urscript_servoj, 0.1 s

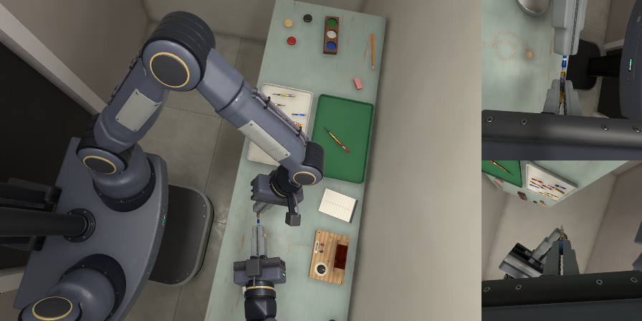R joints 3 51 17 98 50 51 -154, 438 84 191, -19 92 -34, -87 -32 -38, 3. L joints 5 34 7 95 0 68 103, 429 143 178, -29 -39 -88, -94 -7 34, 6. Torso joints 540. Camera 395 73 982, -5 22 -98, 98 21 0
servoj([0.0542, 0.8987, 0.2989, 1.7116, 0.8768, 0.8874, -2.6887]) # right
rq_move(247) # right
servoj([0.0880, 0.5851, 0.1305, 1.6574, 0.0015, 1.1899, 1.7915]) # left
rq_move(242) # left
set_torso([0.540])

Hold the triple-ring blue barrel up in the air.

servoj([0.0519, 0.9064, 0.3034, 1.7121, 0.8817, 0.8775, -2.6932]) # right
rq_move(255) # right
rq_move(255) # left
